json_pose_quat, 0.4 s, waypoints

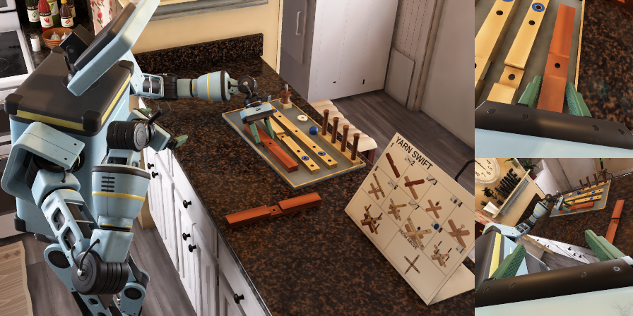R 281 -115 410, 18 90 -40, 86 -35 -38, 110. L 499 441 32, 39 -55 -74, -81 -58 0, 47. Base. Camera 635 -1348 1209, -11 81 -58, 99 14 1
{"right": {"position": [0.281, -0.115, 0.410], "rotation": [0.428, -0.748, -0.378, -0.338], "gripper": 0.110}, "left": {"position": [0.499, 0.441, 0.032], "rotation": [0.167, 0.830, -0.424, 0.322], "gripper": 0.047}, "base": [0.000, 0.000, 0.000]}

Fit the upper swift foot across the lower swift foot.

{"left": {"position": [0.498, 0.440, 0.029], "rotation": [0.166, 0.830, -0.424, 0.322]}}
